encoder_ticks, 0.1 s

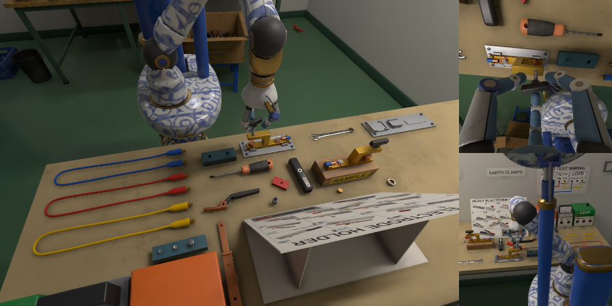R joints -96 38 -81 109 42 73 116, 367 250 133, -7 3 -100, -43 -91 1, 37, tips 0 -26 147, 24 13 147, -23 14 146. Torso joints 450. Base. Camera 812 68 583, -61 14 -78, 22 98 1
953,2476,1131,3292,2523,2879,3367,37,0,-26,147,24,13,147,-23,14,146,450,0,0,2048

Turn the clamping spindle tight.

948,2470,1123,3285,2516,2889,3373,37,0,-26,147,23,13,147,-24,14,146,450,0,0,2048
